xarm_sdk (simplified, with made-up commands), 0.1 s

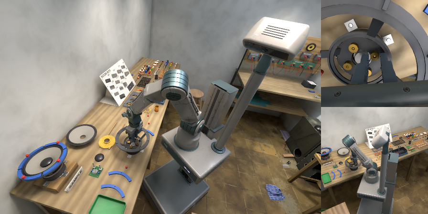R 324 -209 81, 0 0 -100, -93 -37 0, 20. Base. Camera 630 359 848, -52 -60 -62, -80 59 10
arm.set_servo_cartesian([323.6, -208.6, 81.3, -179.9, 0.0, -68.1])
arm.set_gripper_position(153)
base.move(0.0, 0.0, 0.0)

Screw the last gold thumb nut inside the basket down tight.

arm.set_servo_cartesian([323.6, -208.6, 81.2, -179.9, 0.0, -38.1])
